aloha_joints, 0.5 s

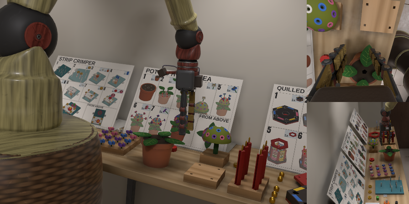R joints -2 14 31 101 -5 32 64, 550 9 132, 3 -4 -100, -85 -53 0, 55. Torso joints 256. Base. Camera -255 -707 412, 67 72 -19, 74 -66 8
[-0.038, 0.248, 0.546, 1.758, -0.081, 0.558, 1.116, 0.42, 0.256, 0.000, 0.000, 0.000]

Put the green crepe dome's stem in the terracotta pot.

[0.032, 0.469, 0.430, 1.469, -0.007, 0.766, 0.592, 0.80, 0.256, 0.000, 0.000, 0.000]
